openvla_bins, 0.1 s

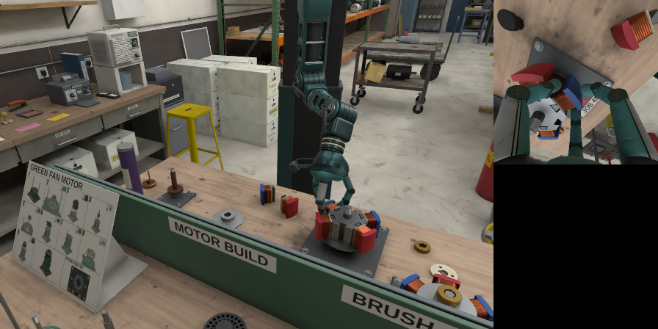R 219 110 898, 5 91 42, 52 -38 77, 40, tips 0 -35 152, 16 9 151, -28 16 151. Base. Camera 1383, -3 -88 -47

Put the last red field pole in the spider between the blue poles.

128 127 128 128 128 128 92 128 130 128 128 128 128 129 127 128 128 128 128
